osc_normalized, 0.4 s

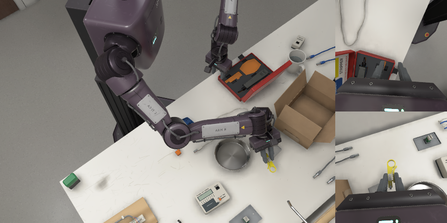R 624 -235 834, 33 -41 -85, -78 -62 0, 18. L 350 114 845, 1 2 -100, -91 42 0, 38. Base. Camera 476 -755 2151, -20 42 -88, 96 27 -9

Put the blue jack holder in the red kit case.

[0.006, 0.004, 0.039, 0.001, 0.001, 0.207, 1.00, -0.087, -0.237, 0.003, -0.187, 0.081, -0.013, -0.41, 0.000, 0.000, 0.000]
